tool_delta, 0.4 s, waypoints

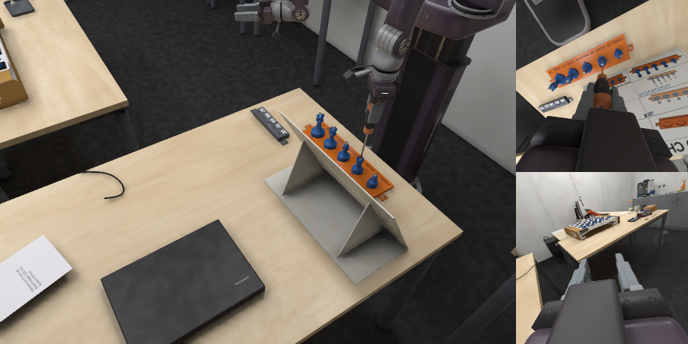R -65 688 1394, -99 9 9, 9 0 100, 50. L 316 699 838, 1 100 0, -4 0 -100, 29. Base. Camera 942, 0 75 67, 100 0 0

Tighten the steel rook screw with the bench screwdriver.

R500500500501500500500 L500498504500500500499 B500501500
